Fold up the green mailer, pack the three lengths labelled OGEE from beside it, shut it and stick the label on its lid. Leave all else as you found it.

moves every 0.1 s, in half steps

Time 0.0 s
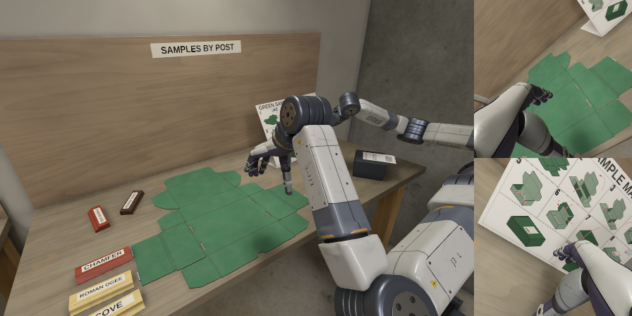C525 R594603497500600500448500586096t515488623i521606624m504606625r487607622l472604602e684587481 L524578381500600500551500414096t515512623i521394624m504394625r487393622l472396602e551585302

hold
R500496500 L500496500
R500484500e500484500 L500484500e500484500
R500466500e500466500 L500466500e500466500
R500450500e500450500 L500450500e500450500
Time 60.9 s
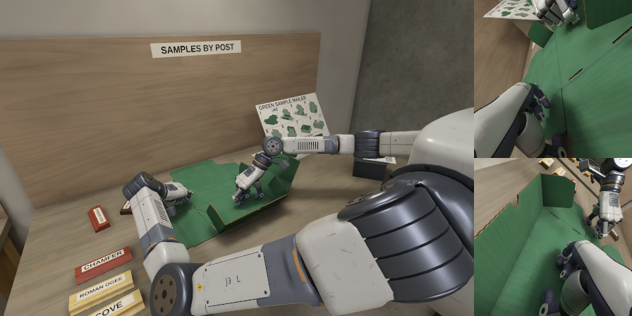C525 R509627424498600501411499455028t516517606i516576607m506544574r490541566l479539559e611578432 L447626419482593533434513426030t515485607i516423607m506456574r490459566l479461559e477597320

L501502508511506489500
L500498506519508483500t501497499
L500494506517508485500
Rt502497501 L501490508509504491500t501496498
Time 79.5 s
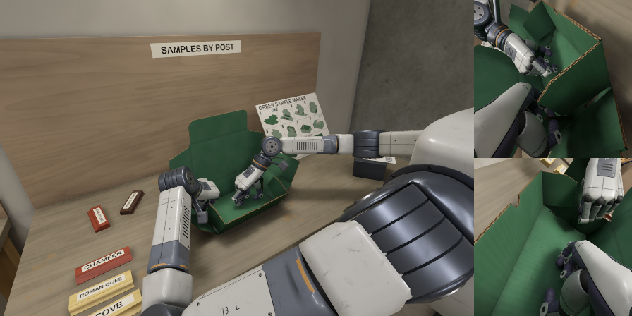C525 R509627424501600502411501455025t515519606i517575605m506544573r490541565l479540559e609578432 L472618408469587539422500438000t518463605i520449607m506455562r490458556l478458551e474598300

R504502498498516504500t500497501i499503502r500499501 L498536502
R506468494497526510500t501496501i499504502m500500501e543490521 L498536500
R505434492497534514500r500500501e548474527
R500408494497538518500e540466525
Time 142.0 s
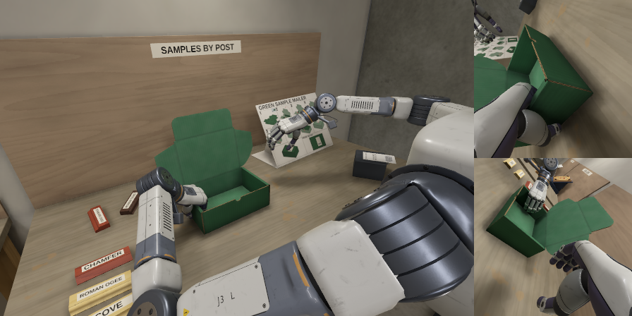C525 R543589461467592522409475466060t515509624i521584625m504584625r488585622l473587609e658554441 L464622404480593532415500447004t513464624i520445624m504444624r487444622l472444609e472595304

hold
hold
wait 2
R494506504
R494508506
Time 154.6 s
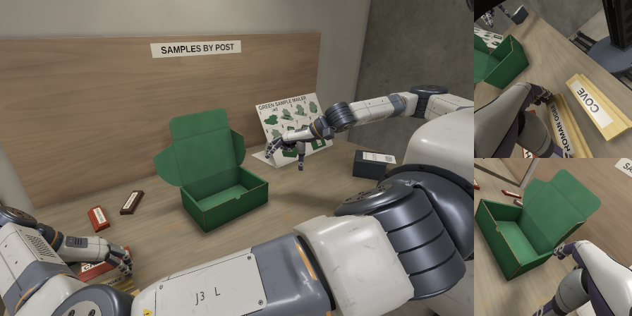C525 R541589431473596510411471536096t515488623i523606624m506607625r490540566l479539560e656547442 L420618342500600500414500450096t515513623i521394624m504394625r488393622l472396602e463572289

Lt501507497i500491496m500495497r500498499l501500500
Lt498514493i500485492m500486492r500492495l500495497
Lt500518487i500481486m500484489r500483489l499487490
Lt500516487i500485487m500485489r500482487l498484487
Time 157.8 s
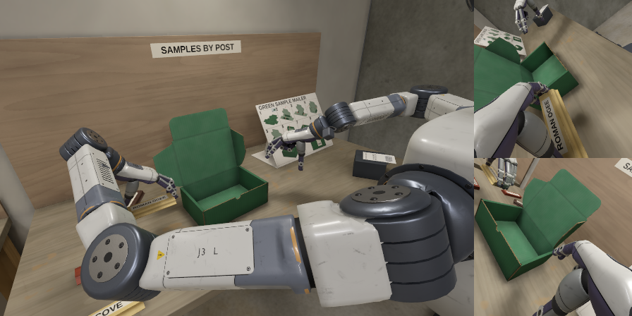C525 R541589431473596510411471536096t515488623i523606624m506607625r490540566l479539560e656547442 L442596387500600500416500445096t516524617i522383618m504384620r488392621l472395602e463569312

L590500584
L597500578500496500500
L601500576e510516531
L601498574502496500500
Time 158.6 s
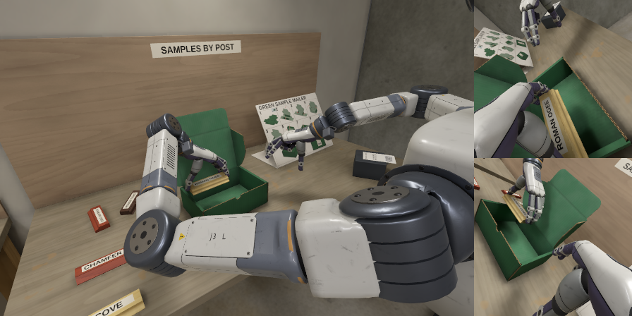C525 R541589431473596510411471536096t515488623i523606624m506607625r490540566l479539560e656547442 L479598415500600500418500442096t516524617i522383618m504384620r488392621l472395602e468576328

L560568558
L527596542
L502602526
L491590517
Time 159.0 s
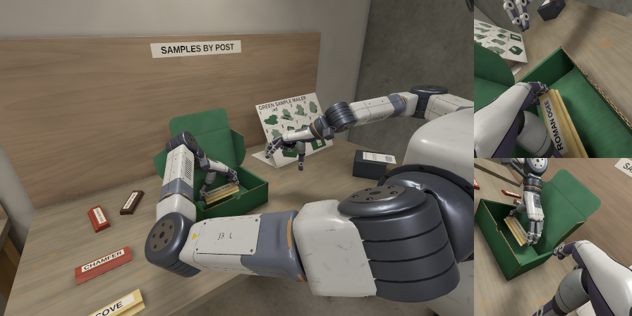C525 R541589431473596510411471536096t515488623i523606624m506607625r490540566l479539560e656547442 L484614423500600500418500442096t516524617i522383618m504384620r488392621l472395602e473583334

L493566508
L496552504
L500532502
hold
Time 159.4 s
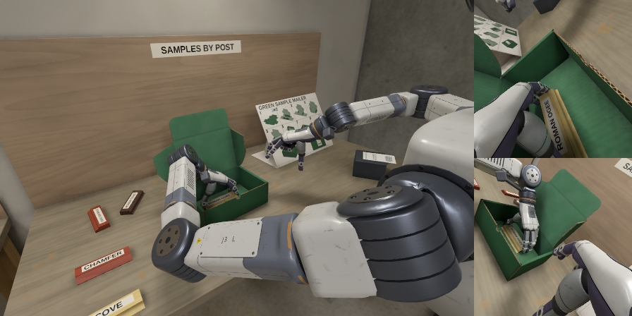C525 R541589431473596510411471536096t515488623i523606624m506607625r490540566l479539560e656547442 L484623424500600500418500442096t515524617i522383618m504384621r488392621l472395602e476587334

hold
L498502498t498477507i499519506m501511502
Lt500488505i499509504m500505501
Lt500501500i500499500m500499500
Lt500502498i500498498m500498498r500497499l500498498
Lt503504497i500497497m500496497r500495497l500495497
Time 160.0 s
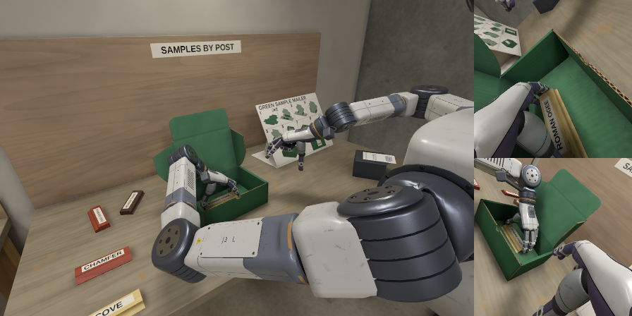C525 R541589431473596510411471536096t515488623i523606624m506607625r490540566l479539560e656547442 L484623424500600500418500442096t515526616i522381617m504382620r488391621l472394601e476587334

Lt500507494i500493494m500493493r500481487l499487490
Lt499511488i500487489m500490491r500479484l498485487
Lt498507492i500491492m500491492
Li500496496m500494495r500494494
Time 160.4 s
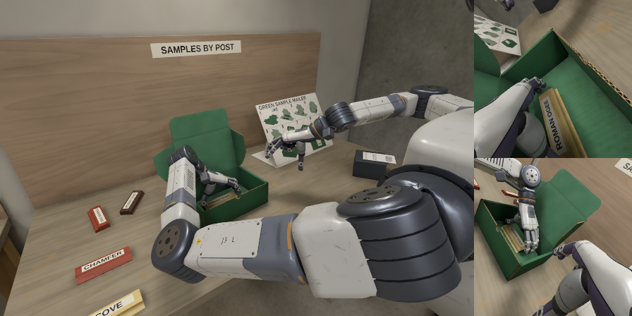C525 R541589431473596510411471536096t515488623i523606624m506607625r490540566l479539560e656547442 L484624424500600500418500442096t515537606i522370607m504372610r488370606l470379588e476587334

Lm500498498l499496495
Li499501500
Lt500499501
hold
L504486496
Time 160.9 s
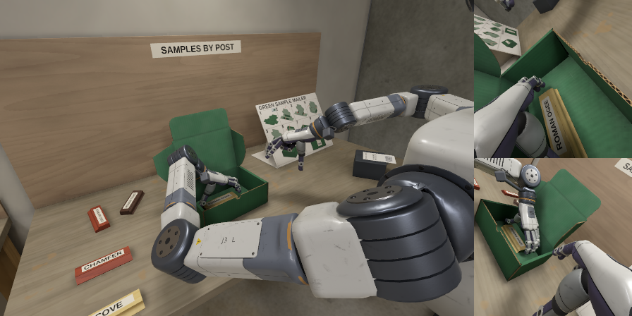C525 R541589431473596510411471536096t515488623i523606624m506607625r490540566l479539560e656547442 L484624424500600500418500442096t515536606i521370607m504370608r488369604l470376585e476587334

L509466489
L513434485
L513408483
L499394478
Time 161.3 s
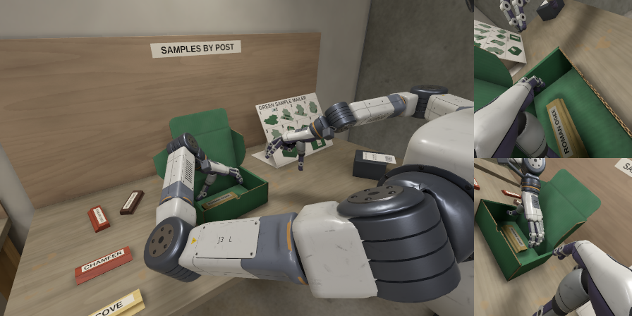C525 R541589431473596510411471536096t515488623i523606624m506607625r490540566l479539560e656547442 L486610421500600500418500442096t515536606i521370607m504370608r488369604l470376585e473584332

L482400469
L455424453
L434452438
L419478427
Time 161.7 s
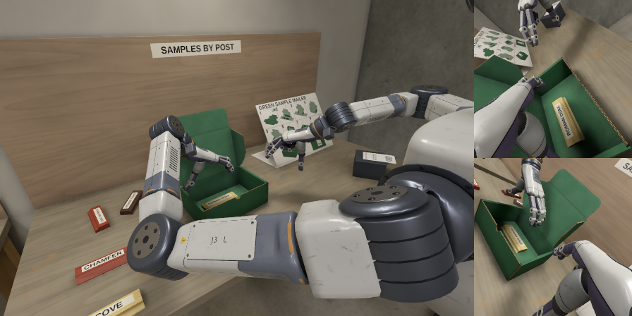C525 R541589431473596510411471536096t515488623i523606624m506607625r490540566l479539560e656547442 L477597412500600500418500442096t515536606i521370607m504370608r488369604l470376585e469578328

L415490421
L419496423500492500500
L425496429500480500500
L436496434498468500500
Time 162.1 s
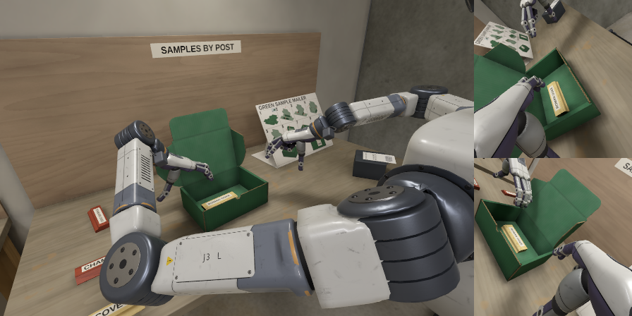C525 R541589431473596510411471536096t515488623i523606624m506607625r490540566l479539560e656547442 L461596398500600501423501436096t515536606i521370607m504370608r488369604l470376585e465576315

L440496436498462500500
L444496435500460500500e491486416
L444496437500460500500e495482416
L444496437500460500500
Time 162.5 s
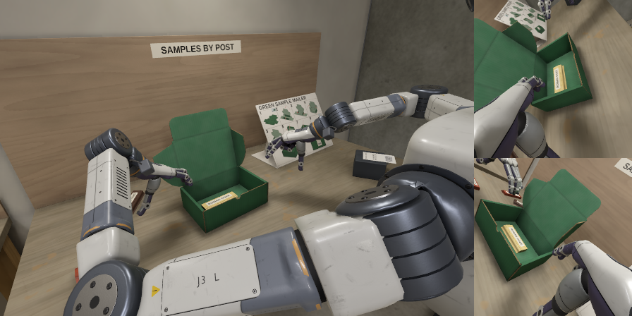C525 R541589431473596510411471536096t515488623i523606624m506607625r490540566l479539560e656547442 L450595386500600500443500418096t515536606i521370607m504370608r488369604l470376585e463574300

L444496437500460500500
L442496438500460500500
L442496436500460500500
L442496436500458500500
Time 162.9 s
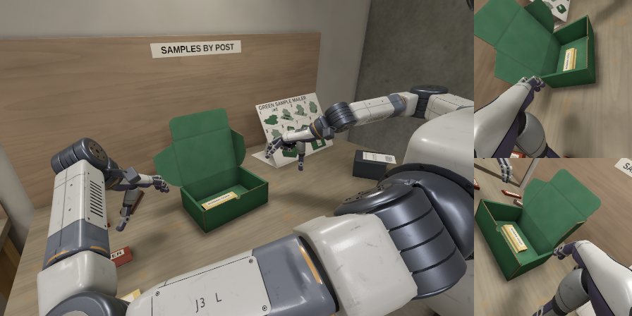C525 R541589431473596510411471536096t515488623i523606624m506607625r490540566l479539560e656547442 L439594374500600500466500406096t515536606i521370607m504370608r488369604l470376585e463570286

L444496435500460500500
L450496443500464500500
L459498455500470500500
L472498470500480500500
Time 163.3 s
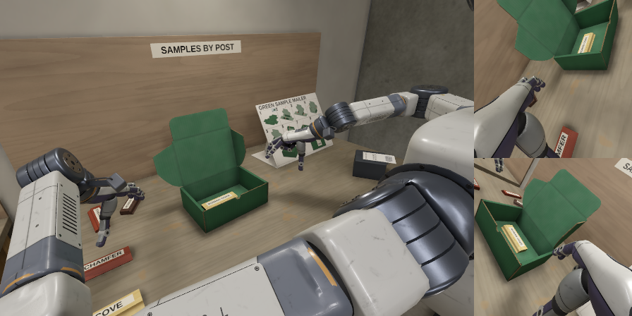C525 R541589430473596510411471536096t515488623i523606624m506607625r490540566l479539560e656547442 L430594364500600500488500401096t515536606i521370607m504370608r488369604l470376585e465564274

hold
hold
hold
B500501498
B500510488
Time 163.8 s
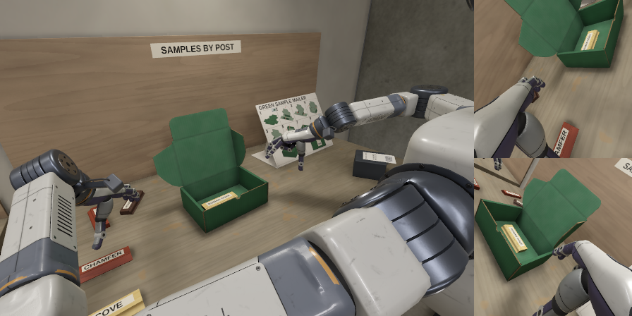C525 R541589431473596510411471536096t515488623i523606624m506607625r490540566l479539560e656547442 L429594363500600500490500400096t515536606i521370607m504370608r488369604l470376585e465563272

B500525471
B499541452
B498551440
B496553437
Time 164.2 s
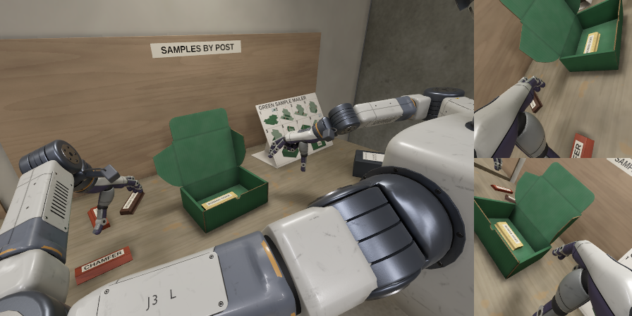C525 R544589430474596513416471546096t515488623i523606624m506607625r490540566l479539560e659547427 L424593376500600500479500402096t515536606i521370607m504370608r488369604l470376585e449563281

B494548443
B493536456
B496520475
hold
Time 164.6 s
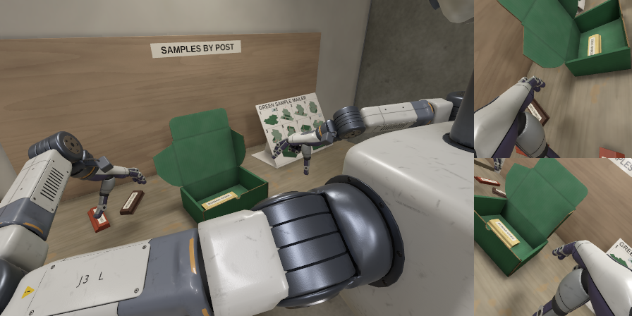C525 R546589426476596517422471556096t515488623i523606624m506607625r490540566l479539560e660547409 L420594388501600500466500406096t515536606i521370607m504370608r488369604l470376585e434563291

hold
hold
hold
hold
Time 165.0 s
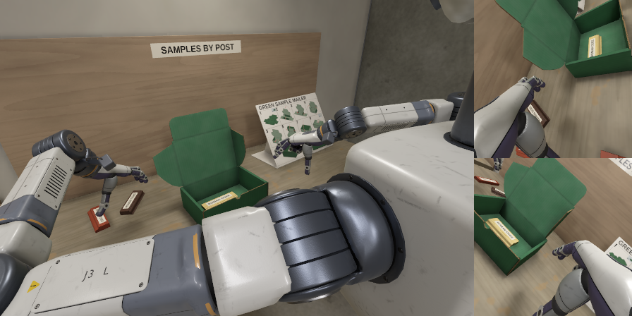C525 R547589427476596516422471556096t515488623i523606624m506607625r490540566l479539560e660547410 L421593389500600500466500406096t515536606i521370607m504370608r488369604l470376585e434563291

hold
hold
hold
hold
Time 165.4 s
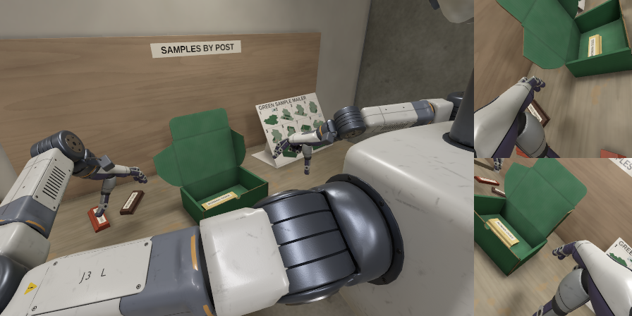C525 R546589427476596516422471556096t515488623i523606624m506607625r490540566l479539560e660547410 L421594389500600500466500406096t515536606i521370607m504370608r488369604l470376585e434563291

hold
L498502502
L489506521500494500500
L479512545500488500500
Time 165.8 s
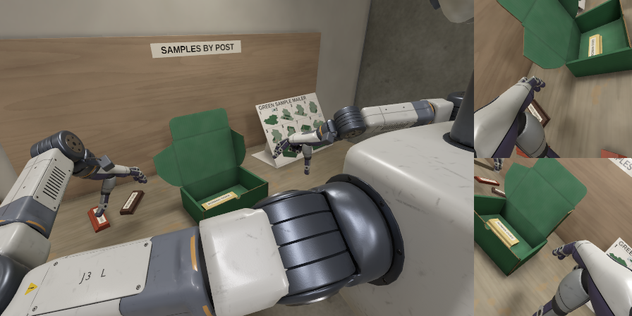C525 R546589426476596516422471556096t515488623i523606624m506607625r490540566l479539560e660547410 L420594389500600500467500405096t515536606i521370607m504370608r488369604l470376585e434564292

L467520574500480500500
L456526595500476500500
L451530605500472500500
L451530605500472502500
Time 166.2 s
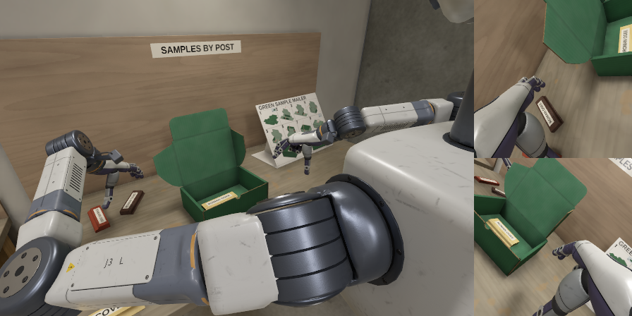C525 R546589427476596516422471556096t515488623i523606624m506607625r490540566l479539560e660547410 L413598406501600500482500402096t515536606i521370607m504370608r488369604l470376585e436571310

L451530605500472502500
L450534601500474502500
L458554589500476502500
L466574568500480504500
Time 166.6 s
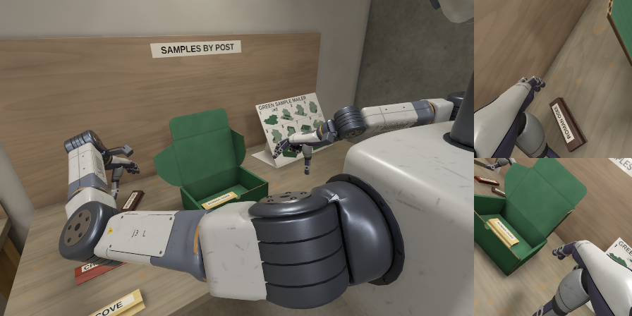C525 R546589427476596516422471556096t515488623i523606624m506607625r490540566l479539560e660547410 L404605425501600500499500400096t515536606i521370607m504370608r488369604l470376585e442572333

L478580539500488504500
L489570515
L496544502
hold
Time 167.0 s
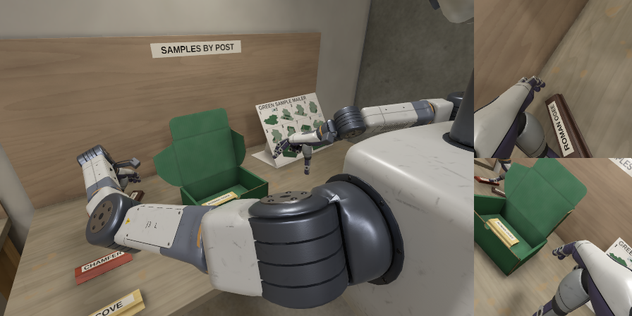C525 R546589427476596516422471556096t515488623i523606624m506607625r490540566l479539560e660547410 L402618430500600500504500400096t515536606i521370607m504370608r488369604l470376585e447574339

L500502500
hold
hold
L500524500t500493507i500512510m500512510r500512510l502511511
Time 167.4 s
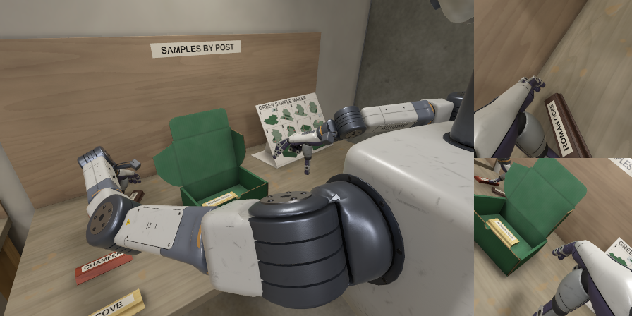C525 R546589427476596516422471556096t515488623i523606624m506607625r490540566l479539560e660547410 L402619430500600500504500400096t515536606i521370607m504370608r488369604l470376585e447574339

L500544500t500488510
L500542500i500512509m500513509r500513510l501512510
Lt500492505i500512508m500512507r500512508l500506504
Lt500497503i500501501m500501500r500506504l500499500
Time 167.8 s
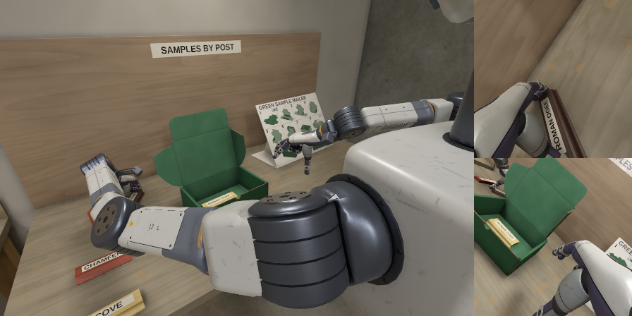C525 R546589427476596516422471556096t515488623i523606624m506607625r490540566l479539560e660547410 L402624430500600500504500400096t515528614i521382617m504383620r488385617l472393600e448576340

L500504498t500499500i500501500
Lt500498499i500501499l499496497
Lt500493502i500507503m500505502r500503501l499501500
Lt500492504i500508504m500506503
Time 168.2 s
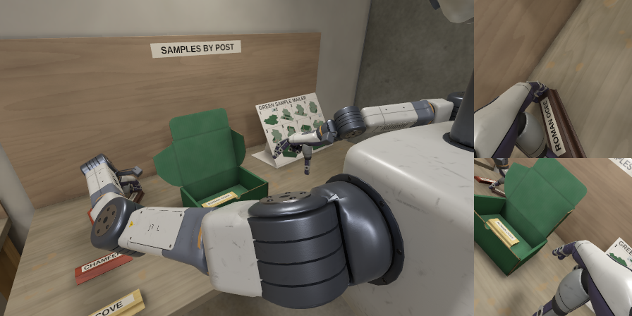C525 R546589426476596516422471556096t515488623i523606624m506607625r490540566l479539560e660547410 L402625430500600500504500400096t515525615i521382617m504382618r488388619l473393600e448576340

L500498500i500509504m500507503
L500478500i500511505m500508503
L502452496500502500500t498495502m500509503
L509420481500508500500t497494502i500512505e476478465
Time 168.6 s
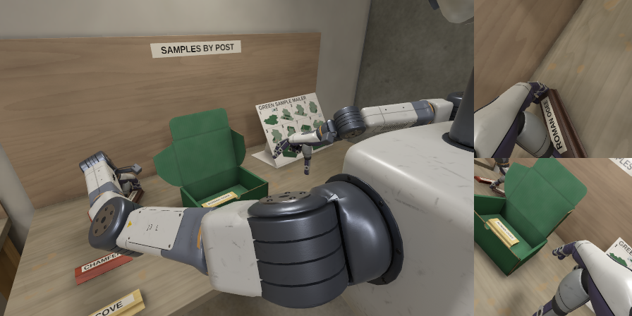C525 R546590427476596516422471556096t515488623i523606624m506607625r490540566l479539560e660547410 L402621430500600500503500400096t517523617i521381617m504382620r488390620l473396602e447575339

L518402463500514500500t497493502i500513505
L526398442500520500500t498491503m500509502
L532410430500524498500
L538436413500526498500t498490503i499514505m500510502
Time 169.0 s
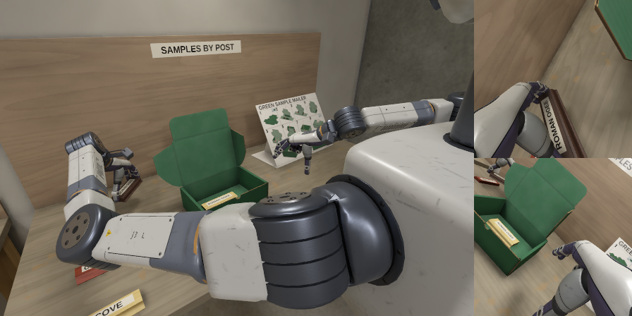C525 R546589426476596516422471556096t515488623i523606624m506607625r490540566l479539560e660547410 L406603420499600500492500400096t515523617i521382617m504382620r488390620l473396602e440572327

L544458403500524498500t498488504i499515506
L549478393500524498500
L551488388500522498500t498486505i500516506m501511503e482478371
L551496386500524498500e486458369
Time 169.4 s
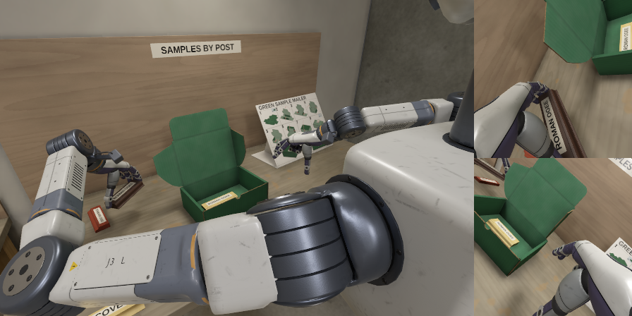C525 R546589426476596516422471556096t515488623i523606624m506607625r490540566l479539560e660547410 L414597401499600500477500403096t515523617i521382617m504383620r488390620l473396602e435571306

L551496388500524498500t499484506i499517506e491430368
L551496390500524498500t499482506
L553494392500524498500t499480506
L562492400500526498500t500478506i499517505m500510502
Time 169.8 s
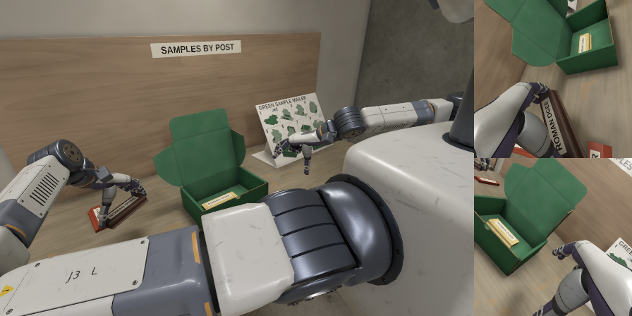C525 R546589426476596516422471556096t515488623i523606624m506607625r490540566l479539560e660547410 L424597380499600500461500408096t515524617i521383618m505384620r488390620l473396602e435552281

L571492413500526498500
L584496461500526498500
L593498512500528498500i499519507m500512503
L598502556500528498500
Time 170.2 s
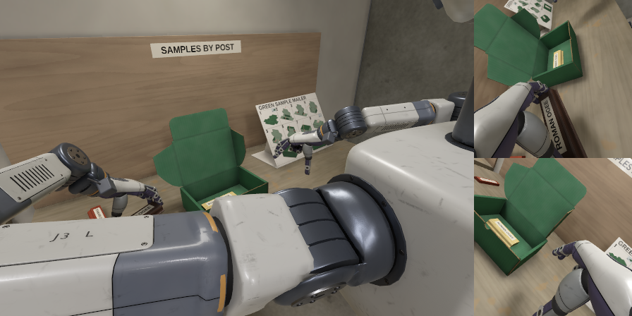C525 R546589426476596516422471556096t515488623i523606624m506607625r490540566l479539560e660547410 L439595370500600500446500416096t515523617i521382617m504383620r488390620l473395602e438534274

L591502572500524500500e470658562
L587502579500522500500e480690589
L585498581500522500500e495672613
L590496584500522500500t498481506m501513503
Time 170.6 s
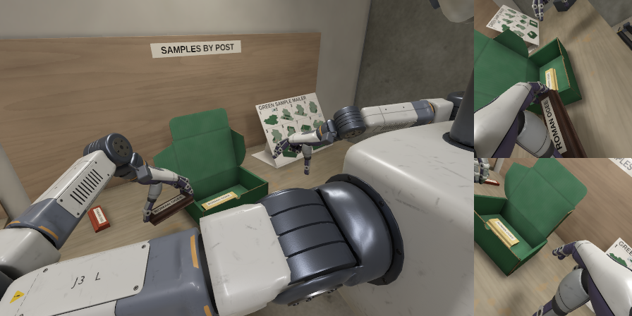C525 R546589426476596516422471556096t515488623i523606624m506607625r490540566l479539560e660546410 L456596384500600500433500426096t516523617i521382618m504383620r488390620l473395602e434564289

L589498582500522500500
L593500582500522500500
L591502580500522500500
L591504578502518500500
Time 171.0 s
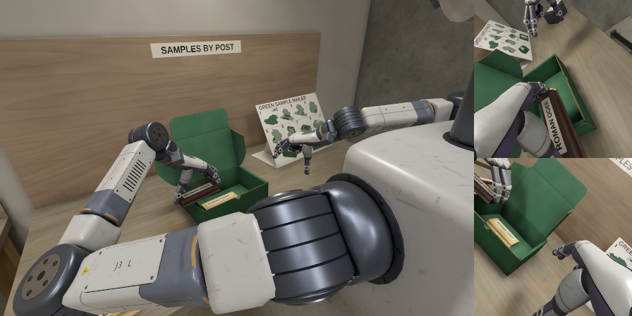C525 R546589427476596516422471556096t515488623i523606624m506607625r490540566l479539560e660546410 L474596399500600500423500436096t515524617i521383618m505383620r488390620l472395602e439579313

L589508574502516500500
L587526569
L576548559
L551580539
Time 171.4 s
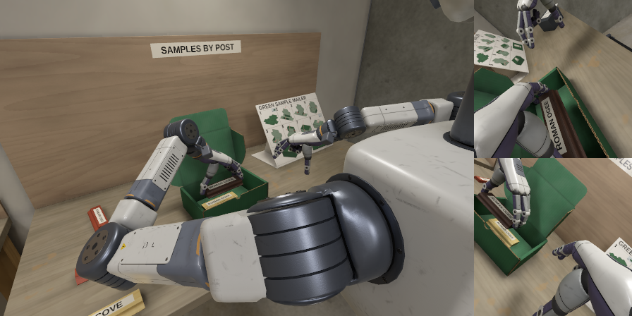C525 R546589427476596516422471556096t515488623i523606624m506607625r490540566l479539560e660546410 L490600412500600500419500442096t515524617i521383618m505383620r488390620l472395602e446584330

L527598520
L508598503
L500578500
L496558502
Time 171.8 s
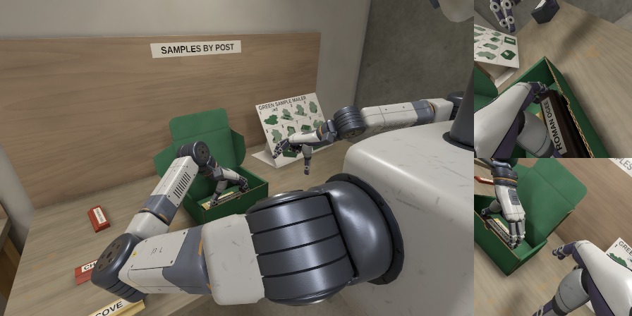C525 R546589426476596516422471556096t515488623i523606624m506607625r490540566l479539560e660546410 L494618415500600500419500441096t515524617i521383618m505383620r488390620l472395602e450591329

L495540508
L489524517
L482510525
L476502532
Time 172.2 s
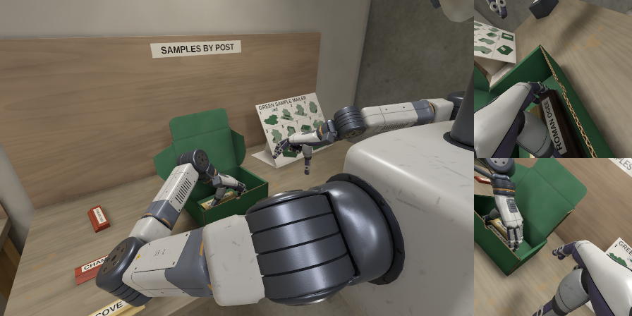C525 R546589426476596516422471556096t515488623i523606624m506607625r490540566l479539560e660546410 L492623418500600500419500442096t515524617i521383618m505383620r488390620l472394601e451593329

L474500532
L478500529
L483500521
L491502513
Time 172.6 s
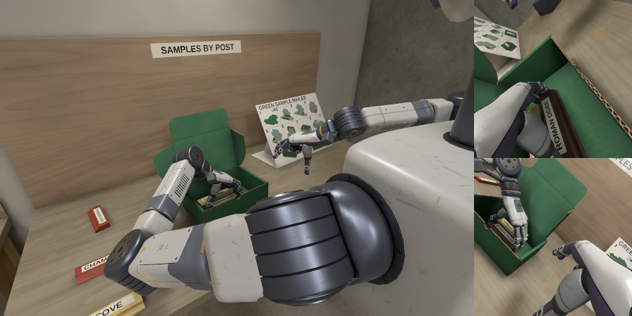C525 R546589427476596516422471556096t515488623i523606624m506607625r490540566l479539560e660546410 L488623423500600500419500442096t515524617i521383618m505383620r488390620l472394601e453592334

Lt500481506i498520506m500512502
hold
L500502500
hold
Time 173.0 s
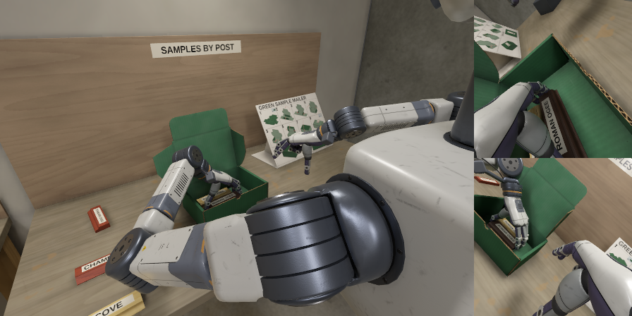C525 R546589426476596516422471556096t515488623i523606624m506607625r490540566l479539560e660546410 L487623424500600500419500442096t516524617i521383618m505384620r488390620l472394601e453592334

hold
Lt501489505i499509504m500506502l500499500
Lt501500500i500500501m501500500
Lt499502498i500498498m500498498r500498499l500498499
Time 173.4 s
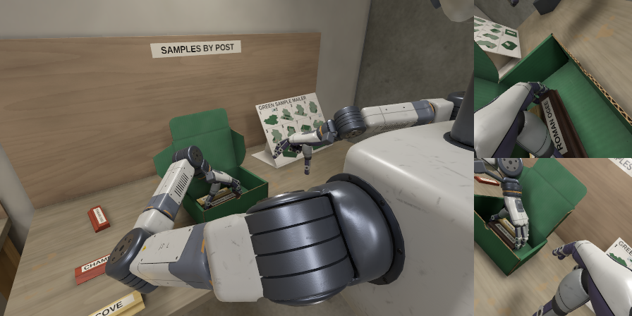C525 R546589426476596516422471556096t515488623i523606624m506607625r490540566l479539560e660546410 L487623424500600500419500442096t517525617i521381617m505383620r488390620l472393601e453592334

Lt499503497i500497497m500496497r500495497l500496497
Lt501508494i500495495m500495495r500488492l499487488
Lt498512488i500489490m500491492r500485489l498484485
Lt499507492m499491492l498487488
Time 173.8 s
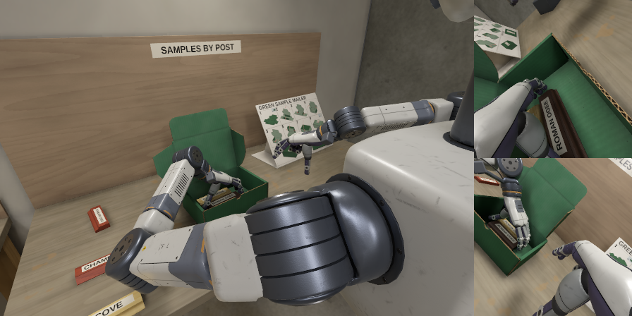C525 R546589427476596516422471556096t515488623i523606624m506607625r490540566l479539560e660546410 L487624424500600500419500441096t516536608i521373609m505375613r488376610l471380589e453592334

Li500495496m499493494r500492494
Li500499499r500495496l499497496
hold
Lt500500501
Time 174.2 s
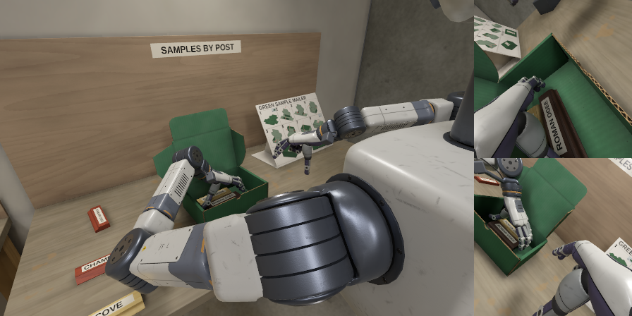C525 R546589427476596516422471556096t515488623i523606624m506607625r490540566l479539560e660546410 L487624424500600500419500441096t515537606i521371607m504370608r488370605l469375583e453592334

hold
L502486498
L504464496
L506430494
L505402492
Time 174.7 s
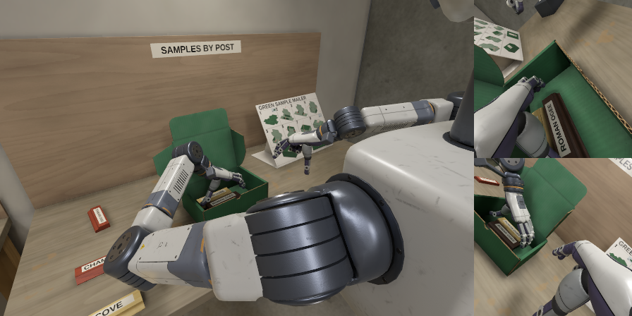C525 R546589427476596516422471556096t515488623i523606624m506607625r490540566l479539560e660546410 L488618423500600500419500441096t515537606i521371607m504370608r488369605l469375583e452590335

L493390480
L470400464
L442426444e461462458
L421458429e458470433
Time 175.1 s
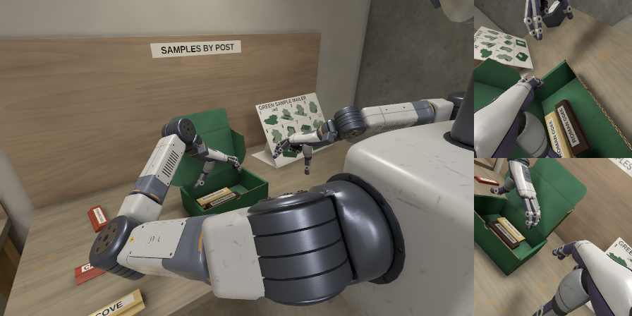C525 R546589427476596516422471556096t515488623i523606624m506607625r490540566l479539560e660547410 L483599417500600501419500441096t515537606i521370607m504370608r488369605l469375583e447583333

L411482422e459474416
L407494420
L411498424498494500500
L417498431498480500500
